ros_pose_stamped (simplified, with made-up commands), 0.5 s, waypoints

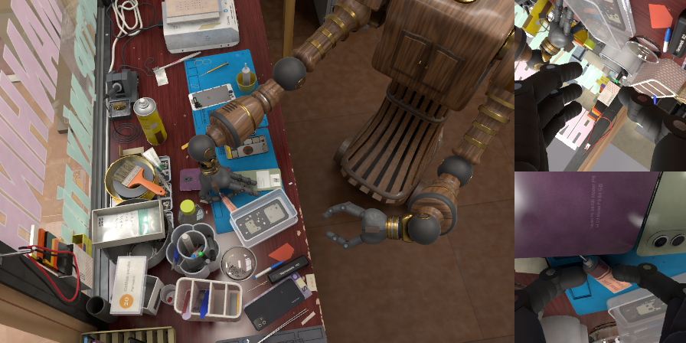R 761 -289 6, 7 30 -95, -75 65 15, 22, tips 0 -21 129, 23 103 129, 0 18 130, -23 103 129. L 697 42 165, 39 -85 -35, 69 53 -50, 36, tips 0 28 145, 23 -26 146, 0 -26 146, -23 -26 146. Camera 1150 164 1317, -36 -29 -89, -60 80 -2
right_pose: {position: {x: 0.7607, y: -0.2886, z: 0.0064}, orientation: {x: -0.400, y: 0.903, z: 0.124, w: 0.093}}
right_gripper: {position: 0.0222}
right_thumb: {thumb_x: 0.0000, thumb_y: -0.0214, thumb_z: 0.1291}
right_index: {index_x: 0.0230, index_y: 0.1027, index_z: 0.1291}
right_middle: {middle_x: 0.0000, middle_y: 0.0185, middle_z: 0.1304}
right_ring: {ring_x: -0.0230, ring_y: 0.1027, ring_z: 0.1289}
left_pose: {position: {x: 0.6969, y: 0.0418, z: 0.1646}, orientation: {x: 0.232, y: 0.789, z: -0.427, w: 0.375}}
left_gripper: {position: 0.0359}
left_thumb: {thumb_x: 0.0000, thumb_y: 0.0275, thumb_z: 0.1450}
left_index: {index_x: 0.0230, index_y: -0.0260, index_z: 0.1465}
left_middle: {middle_x: 0.0000, middle_y: -0.0261, middle_z: 0.1465}
left_ring: {ring_x: -0.0230, ring_y: -0.0261, ring_z: 0.1465}

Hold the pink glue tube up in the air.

right_pose: {position: {x: 0.7614, y: -0.2901, z: 0.0053}, orientation: {x: -0.399, y: 0.904, z: 0.125, w: 0.093}}
right_gripper: {position: 0.0152}
right_thumb: {thumb_x: 0.0000, thumb_y: -0.0195, thumb_z: 0.1279}
right_index: {index_x: 0.0230, index_y: 0.0967, index_z: 0.1341}
right_middle: {middle_x: 0.0000, middle_y: 0.0139, middle_z: 0.1288}
right_ring: {ring_x: -0.0230, ring_y: 0.0967, ring_z: 0.1340}
left_pose: {position: {x: 0.6983, y: 0.0411, z: 0.1641}, orientation: {x: 0.233, y: 0.789, z: -0.427, w: 0.375}}
left_gripper: {position: 0.0360}
left_thumb: {thumb_x: 0.0000, thumb_y: 0.0277, thumb_z: 0.1451}
left_index: {index_x: 0.0230, index_y: -0.0264, index_z: 0.1465}
left_middle: {middle_x: 0.0000, middle_y: -0.0264, middle_z: 0.1465}
left_ring: {ring_x: -0.0230, ring_y: -0.0264, ring_z: 0.1465}
